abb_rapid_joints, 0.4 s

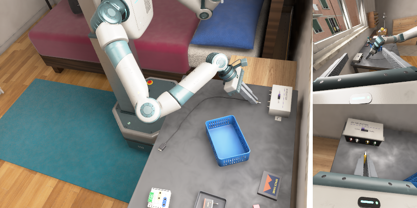R joints 44 40 -51 111 29 -82 52, 705 -248 17, 63 0 -78, 0 -100 0, 8. L joints 34 19 1 126 -97 84 -18, 562 90 310, 34 -92 -19, -94 -34 -4, 128. Torso joints 609. Camera 720 -1042 944, -35 55 -75, 92 35 -18
T_ROB_R: MoveAbsJ [44.2,40.3,-50.6,110.6,28.8,-81.6,51.9], vmax, fine, tool0;
T_ROB_R: g_MoveTo 8.4;
T_ROB_L: MoveAbsJ [34.4,19.1,1.0,126.4,-96.6,83.8,-17.8], vmax, fine, tool0;
T_ROB_L: g_MoveTo 128.0;
Set_torso [609.0];

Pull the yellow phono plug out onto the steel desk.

T_ROB_R: MoveAbsJ [44.0,40.3,-50.5,110.3,29.3,-81.4,51.8], vmax, fine, tool0;
T_ROB_R: g_MoveTo 26.4;
T_ROB_L: MoveAbsJ [34.4,19.1,1.0,126.3,-96.5,83.8,-17.8], vmax, fine, tool0;
